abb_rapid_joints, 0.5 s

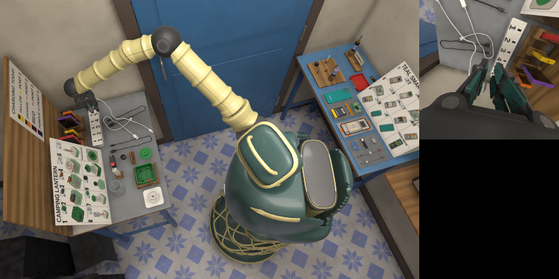R joints 136 28 15 82 -47 -60 90, 857 -445 1048, 4 -17 -98, 96 28 -1, 15. Torso joints 634. Base. Camera 252 319 2322, 1 -41 -91, -100 1 -1
MoveAbsJ [135.6,28.5,14.8,81.7,-47.3,-60.4,89.7], vmax, fine, tool0;
g_MoveTo 15.0;
Set_torso [634.3];
Set_base [0.0,0.0,0.0];

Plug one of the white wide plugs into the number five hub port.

MoveAbsJ [125.3,23.4,13.0,70.7,-50.1,-56.3,90.0], vmax, fine, tool0;
g_MoveTo 0.0;
